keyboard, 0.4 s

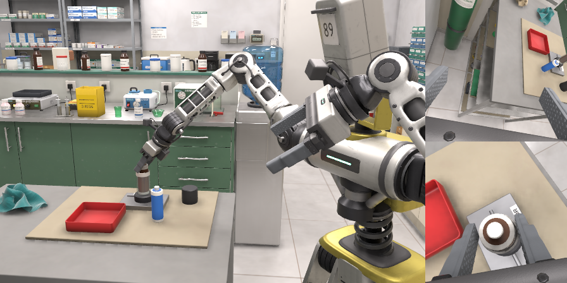R -243 451 1303, -57 79 23, 38 0 93, 44. L 111 187 652, -73 60 32, 18 -28 94, 110. Base. Camera 603, 0 27 96, 100 0 0

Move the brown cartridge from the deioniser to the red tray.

R> r4 x44
